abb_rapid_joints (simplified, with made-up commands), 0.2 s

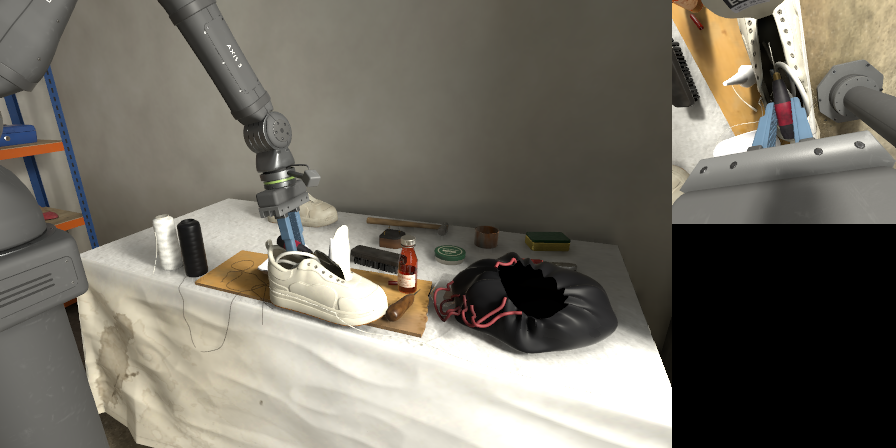R joints 29 47 105 -23 24 -101, 410 -258 739, 0 -18 -98, -100 -4 1, 22. Camera -187 -683 1036, 83 45 -34, 47 -88 -4
MoveAbsJ [29.2,47.3,105.2,-23.0,24.0,-100.6], v10, fine, tool0;
g_MoveTo 21.6;

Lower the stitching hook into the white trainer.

MoveAbsJ [30.7,51.3,103.1,-16.7,22.7,-107.7], v150, fine, tool0;
g_MoveTo 18.0;
